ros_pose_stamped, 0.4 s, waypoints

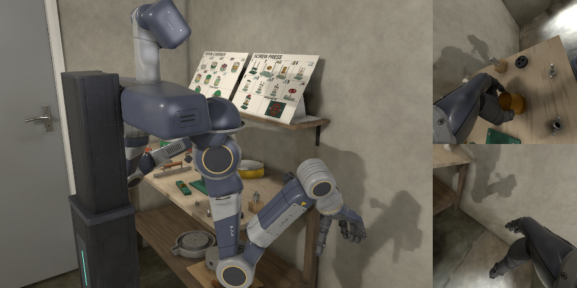R 341 -355 163, 0 0 -100, 100 0 0, 96, tips 15 -12 123, 21 106 124, 4 106 125, -13 107 122, -28 104 102. L 460 276 57, 11 6 -99, -46 89 0, 26, tips 15 -18 124, 15 -73 126, 6 -44 72, -10 -40 65, -21 -39 58. Base. Camera -364 -814 656, 57 77 -28, 80 -60 -1
right_pose: {position: {x: 0.3411, y: -0.3554, z: 0.1632}, orientation: {x: -0.707, y: -0.707, z: 0.000, w: 0.001}}
right_gripper: {position: 0.0960}
right_thumb: {thumb_x: 0.0149, thumb_y: -0.0119, thumb_z: 0.1231}
right_index: {index_x: 0.0211, index_y: 0.1056, index_z: 0.1242}
right_middle: {middle_x: 0.0039, middle_y: 0.1062, middle_z: 0.1253}
right_ring: {ring_x: -0.0126, ring_y: 0.1067, ring_z: 0.1216}
right_little: {little_x: -0.0282, little_y: 0.1043, little_z: 0.1022}
left_pose: {position: {x: 0.4601, y: 0.2761, z: 0.0572}, orientation: {x: -0.234, y: 0.970, z: 0.016, w: 0.059}}
left_gripper: {position: 0.0257}
left_thumb: {thumb_x: 0.0151, thumb_y: -0.0177, thumb_z: 0.1244}
left_index: {index_x: 0.0152, index_y: -0.0732, index_z: 0.1257}
left_middle: {middle_x: 0.0065, middle_y: -0.0436, middle_z: 0.0724}
left_ring: {ring_x: -0.0100, ring_y: -0.0403, ring_z: 0.0646}
left_little: {little_x: -0.0214, little_y: -0.0394, little_z: 0.0583}
base: {forward: 0.0000, left: 0.0000, turn_left: 0.000}

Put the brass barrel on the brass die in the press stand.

right_pose: {position: {x: 0.3411, y: -0.3553, z: 0.1632}, orientation: {x: -0.707, y: -0.707, z: 0.000, w: 0.001}}
left_pose: {position: {x: 0.4596, y: 0.2774, z: 0.0638}, orientation: {x: -0.234, y: 0.970, z: 0.016, w: 0.059}}
left_gripper: {position: 0.0101}
left_thumb: {thumb_x: 0.0161, thumb_y: -0.0380, thumb_z: 0.1204}
left_index: {index_x: 0.0172, index_y: -0.0530, index_z: 0.1206}
left_middle: {middle_x: 0.0065, middle_y: -0.0436, middle_z: 0.0684}
left_ring: {ring_x: -0.0100, ring_y: -0.0403, ring_z: 0.0605}
left_little: {little_x: -0.0204, little_y: -0.0392, little_z: 0.0544}
